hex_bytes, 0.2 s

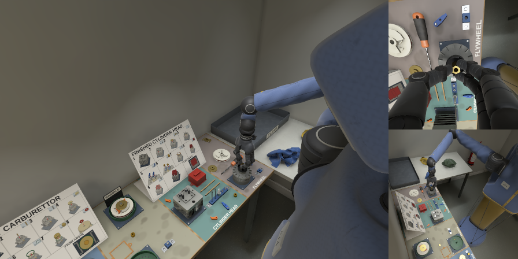R 236 913 936, -1 100 1, 60 2 -80, 5, tips 0 -12 177, 15 17 179, -15 15 178. Camera 1042, -2 59 81, 100 3 0

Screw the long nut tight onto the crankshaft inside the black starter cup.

81B8008028047F1CA0FFF800800800800800800800800800
